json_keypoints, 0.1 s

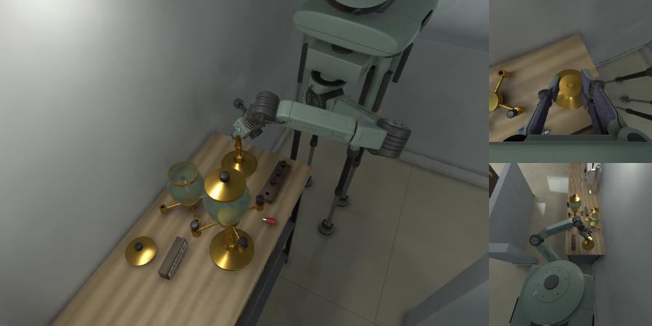R 562 -157 158, -14 -53 -84, -97 25 0, 35. Base. Camera 1170 336 922, -52 -40 -76, -60 80 -1
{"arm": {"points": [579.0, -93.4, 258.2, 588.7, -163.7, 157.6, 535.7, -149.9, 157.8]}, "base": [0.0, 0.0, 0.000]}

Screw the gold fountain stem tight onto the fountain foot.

{"arm": {"points": [595.9, -101.6, 257.4, 582.5, -169.8, 156.6, 541.1, -144.4, 156.7]}, "base": [-0.2, 0.1, 0.000]}
